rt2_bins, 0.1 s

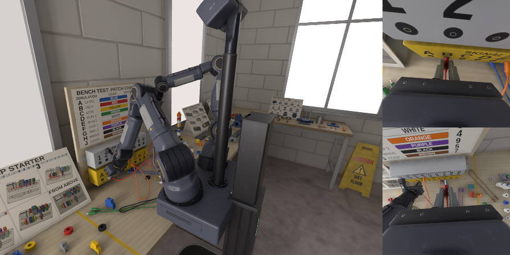R 464 -89 385, 50 -1 -86, -1 -100 0, 11. L 549 121 71, 56 0 -83, -1 -100 0, 11. Base. Camera -272 685 679, 47 -82 -32, -86 -50 4

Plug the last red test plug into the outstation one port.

0 128 128 128 128 128 128 255 128 128 128 128 128 128 254 128 128 128
